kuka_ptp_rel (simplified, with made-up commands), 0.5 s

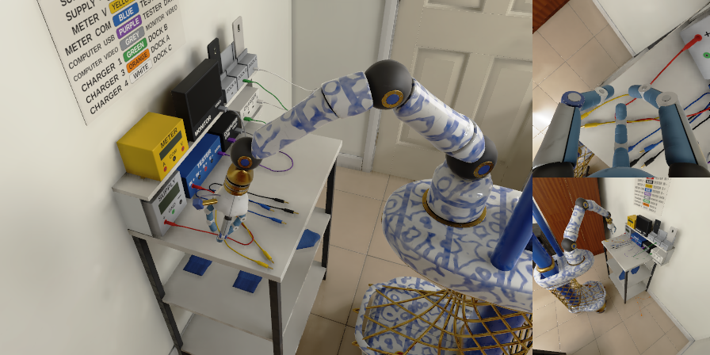R joints -35 41 -10 84 15 36 85, 598 303 912, 27 20 -94, 39 -92 -8, 25, tips 0 -20 147, 18 10 147, -18 10 146. Torso joints 514. Base. Camera 180 912 1749, 31 -67 -67, -92 -38 -4

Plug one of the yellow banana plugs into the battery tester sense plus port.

PTP_REL {A1 7.21, A2 6.54, A3 9.48, A4 -14.63, A5 -6.39, A6 28.00, A7 -29.50}
